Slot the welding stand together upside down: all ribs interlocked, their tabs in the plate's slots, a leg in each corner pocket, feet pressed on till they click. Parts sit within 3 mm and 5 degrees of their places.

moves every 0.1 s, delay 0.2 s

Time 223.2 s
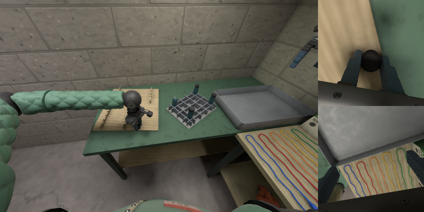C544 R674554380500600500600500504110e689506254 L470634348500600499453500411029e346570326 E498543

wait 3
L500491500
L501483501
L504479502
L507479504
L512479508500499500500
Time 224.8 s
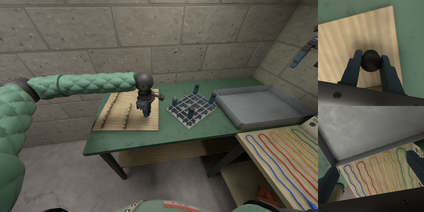C544 R674554380500600500600500504110e689506253 L486615360500600500456500410029e361561340 E498543

L542483528501498499500
L544483530501498500500
L543484530501498500500e550491523
L540487527500498500500
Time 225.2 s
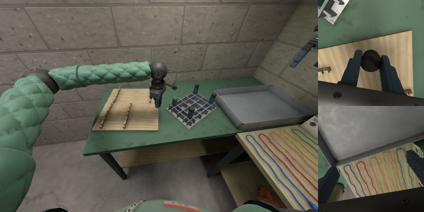C544 R674553380500600500600500504110e689506253 L502608371500600499459499409029e378558351 E498543

L536490524501498499500
L529493520
L523496516501499499500
L515501510
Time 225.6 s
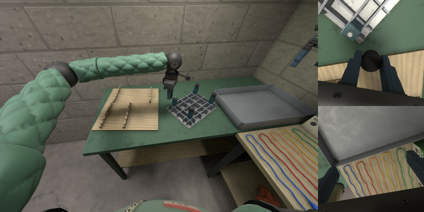C544 R674553379500600500600500504110e688505253 L519603383500600499461499408029e395554359 E498543

L509504506
L503502502500500500500
hold
hold
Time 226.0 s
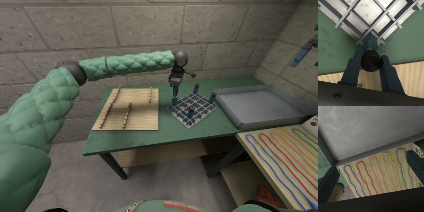C544 R673553379500600500600500504110e688505253 L527603389501600500462500407029e403555361 E498543

hold
L499504499
L499509499
L499510499
L499508499
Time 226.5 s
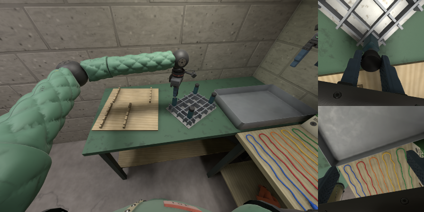C544 R674553379500600500600500504110e688506253 L527604389500600500462500407029e403555361 E498543

L499508499
L499509499e506506501
L499511499e506505501
L499511499
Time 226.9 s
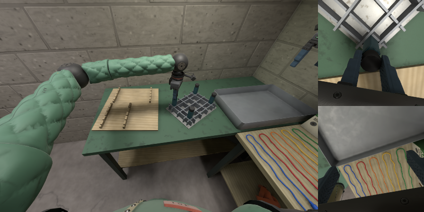C544 R674553379500600500600500504110e688505253 L527608389500600500462500407029e403557361 E498543

L499514498
L499516499
L499517499
L499516499
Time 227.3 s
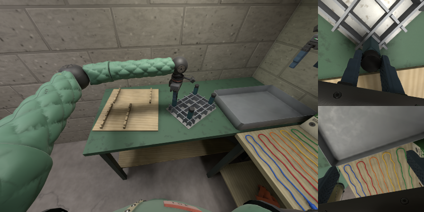C544 R674554380500600500600500504110e689506254 L527611390500600500462500407029e403559362 E498543

L499511499
L499505499
L499499498
L499494498
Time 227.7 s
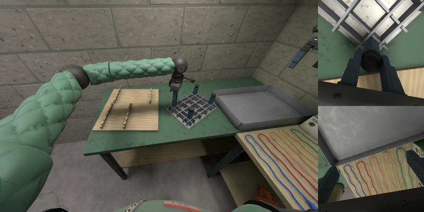C544 R674554380500600500600500504110e689506255 L527611390500600500462500407029e403559362 E498543

L499493498
hold
hold
hold
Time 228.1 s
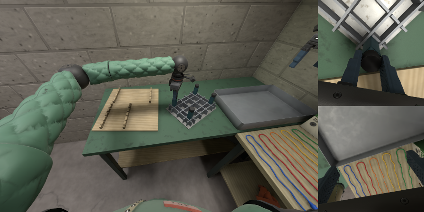C544 R674554380500600500600500504110e688506253 L527610389500600499462499407029e403558361 E498543

hold
L499500499
L499502499
L499503499
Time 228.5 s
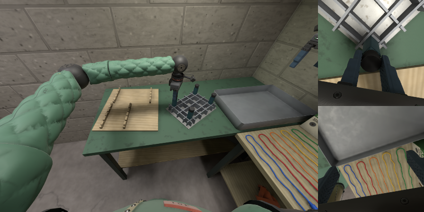C544 R674554379500600500600500504110e689506253 L527610389500600500462500407029e403558361 E498543

L499502499
hold
hold
hold
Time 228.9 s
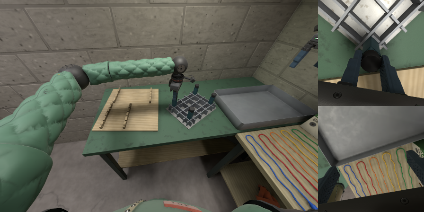C544 R674554379500600500600500504110e689506253 L527611389500600500462500407029e403559361 E498543

L499500499500500500540
L499500499500500500540
L499500499500500500540
L499499499500500500526
hold
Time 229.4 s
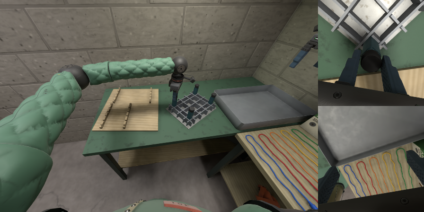C544 R674554379500600500600500504110e689506253 L527611389500600500462500407044e403559361 E498543

hold
L499493499
L499485499
L499477499
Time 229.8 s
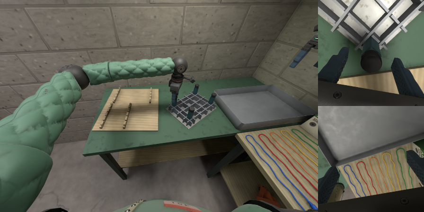C544 R674554379500600500600500504110e689506253 L527611389500600500462500407070e403559361 E498543

L499473498
L498472497e506487502
Re497495508 L498474495e504487501
L496477494e503490501
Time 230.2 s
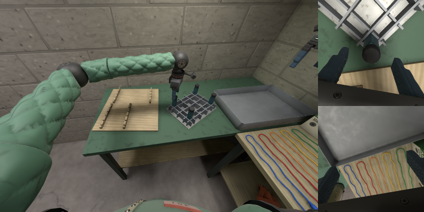C544 R674554379500600500600500504110e689506253 L526604389500600500462500407070e403555361 E498543

L494479491e501493501
L493480489e500493500
Re497494508 L493481487e498492499
L492483485
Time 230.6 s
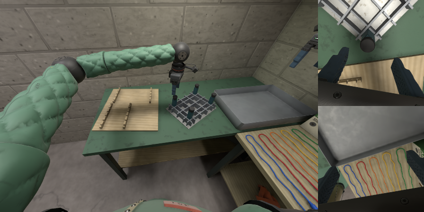C544 R674554379500600500600500504110e688506253 L525594387500600500462500407070e402550361 E498543

L490484484
L489485482
L489488481
L488489478
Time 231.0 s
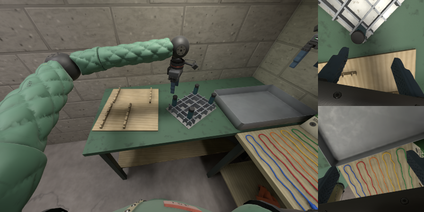C544 R674554379500600500600500504110e688505253 L522586380500600500462500407070e397545359 E498543

L487489477
L487491477
L488493479
L491495485
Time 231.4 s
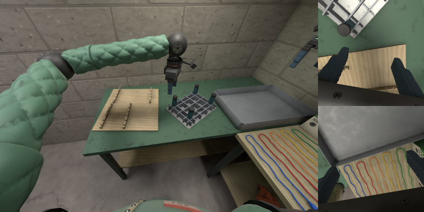C544 R674554379500600500600500504110e688505253 L518583373500600500462500407070e393544358 E498543

hold
hold
hold
hold
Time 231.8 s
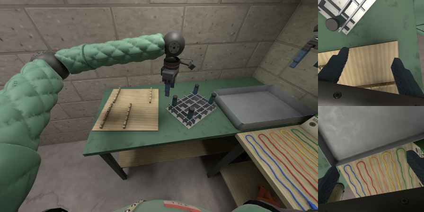C544 R674554380500600500600500504110e689505253 L515581367500600500462500407070e390544357 E498543

hold
hold
hold
hold
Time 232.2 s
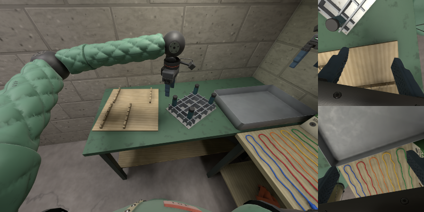C544 R674554380500600500600500504110e688505253 L515581367500600500462500407070e390544357 E498543

hold
hold
hold
hold
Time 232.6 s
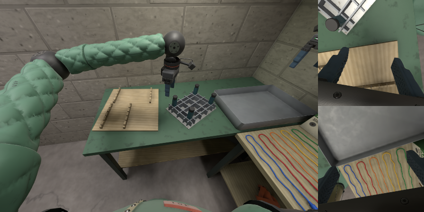C544 R674554380500600500600500504110e688505253 L515581367500600500462500407070e390544357 E498543

done
